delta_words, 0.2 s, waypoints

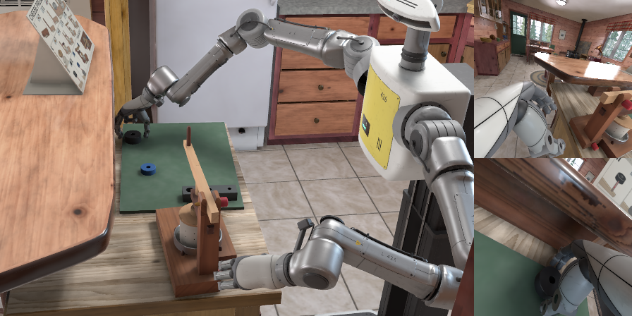R -303 1126 1992, 0 100 0, -100 0 2, 70, tips 12 8 134, 26 94 135, 7 94 135, -11 43 71. L 57 944 1096, -16 70 70, 98 1 21, 58, tips 13 -14 134, 25 -88 135, 7 -88 135, -12 -89 131. Base. Camera 1163, 3 52 86, 100 -5 0

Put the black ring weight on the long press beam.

R down 1 tipaway 0 open 1t499500500i500500500m500500500r500501500 L right 0 tipaway 0 open 1t500500500i500500500m500500500r500500500 B500500500
